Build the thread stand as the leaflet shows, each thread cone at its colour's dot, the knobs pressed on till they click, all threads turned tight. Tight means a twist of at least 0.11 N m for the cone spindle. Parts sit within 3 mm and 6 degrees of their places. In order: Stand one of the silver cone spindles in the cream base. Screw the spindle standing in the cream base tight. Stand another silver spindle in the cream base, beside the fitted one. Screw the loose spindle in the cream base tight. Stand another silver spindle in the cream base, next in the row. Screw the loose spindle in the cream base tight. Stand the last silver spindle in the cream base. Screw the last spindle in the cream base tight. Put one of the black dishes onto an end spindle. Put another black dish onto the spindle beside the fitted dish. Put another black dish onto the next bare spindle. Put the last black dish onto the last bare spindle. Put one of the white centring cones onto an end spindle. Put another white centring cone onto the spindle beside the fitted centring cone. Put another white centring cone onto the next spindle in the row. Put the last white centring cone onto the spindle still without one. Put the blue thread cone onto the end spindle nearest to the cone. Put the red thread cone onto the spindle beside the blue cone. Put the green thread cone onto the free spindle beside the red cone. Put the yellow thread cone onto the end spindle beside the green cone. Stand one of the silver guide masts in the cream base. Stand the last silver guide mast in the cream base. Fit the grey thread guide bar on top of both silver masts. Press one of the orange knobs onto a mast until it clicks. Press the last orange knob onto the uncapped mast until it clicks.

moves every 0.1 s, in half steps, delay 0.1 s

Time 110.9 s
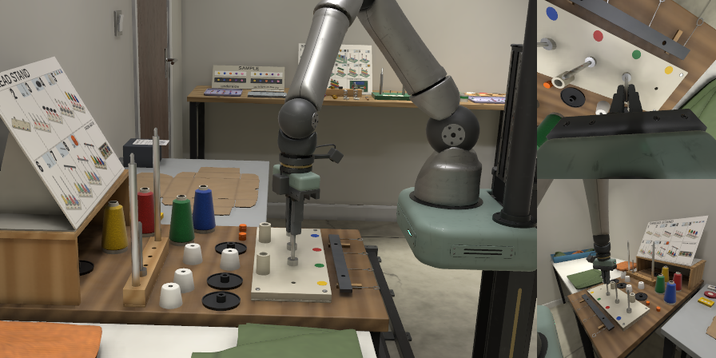C514 R513610569500600500537500407007e547488624

R500500500500614500500
R500500500500614500500
R500500500500614500500
R500500500500612500500
R500500500500612500500
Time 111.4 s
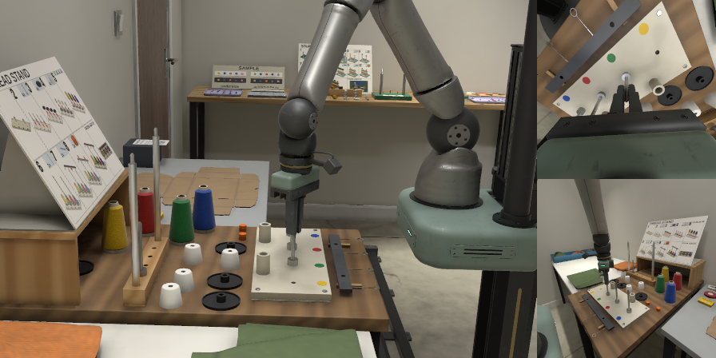C514 R513610570500600500435500424007e553483615

R500500500500614500500
R500500500500614500500
R500500500500612500500
R500500500500612500500
R500500500500614500500
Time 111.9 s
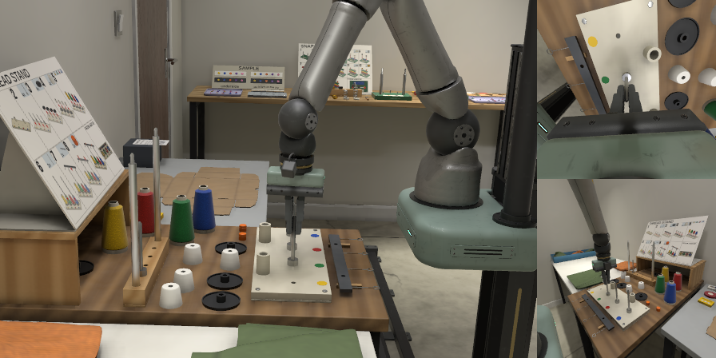C514 R514610570500600500403500523007e558482606

R498500500500614500500
R498502500500614500500
R498502500500612500500
R498502500500612500500
R498502500500614500500
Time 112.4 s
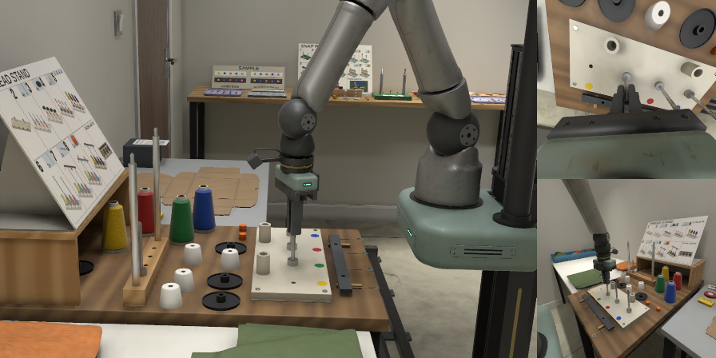C514 R514610570500600500466500594007e562481599

R498502500500614500500
R498502500500612500500
R498502500500612500500
R498502500500614500500
R498502500502614500500
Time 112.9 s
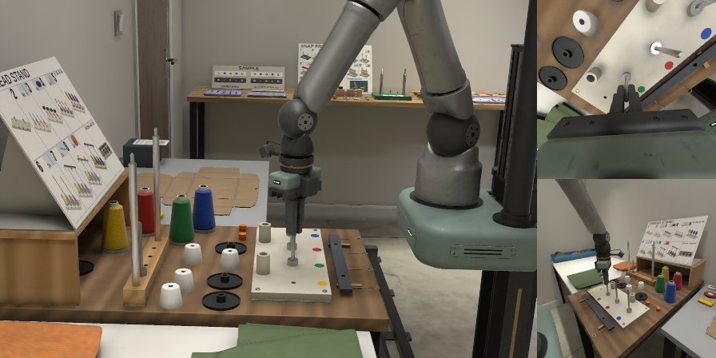C514 R514610569500600500575500566007e566481592

R498502502502612500500
R498502502500612500500
R500502502502612500500
R500502502502614500500
R500502502502614500500
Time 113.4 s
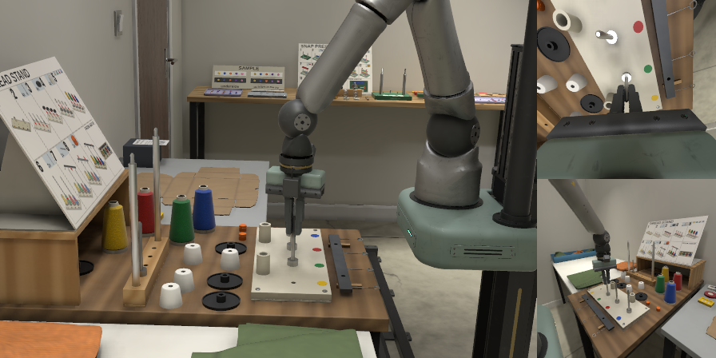C514 R513610569500600500597500474007e570482585

R500502502502612500500
R500502500500606500510
R500502500500566500507
hold
hold
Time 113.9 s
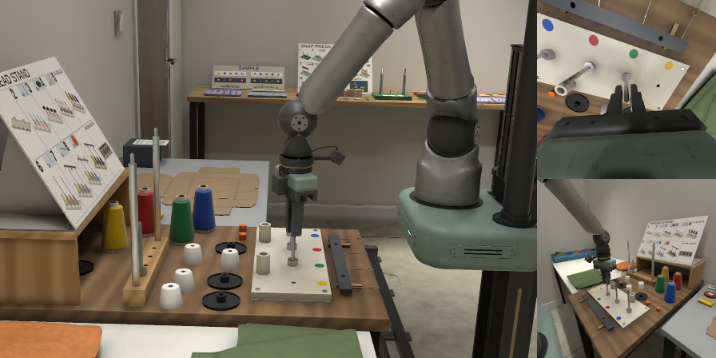C514 R514610570500600500535500406014e573484577

R500500500500500500500
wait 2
R500506500498478504505
R500512500496456508513
R500514500492434512500
R498516500488418514518
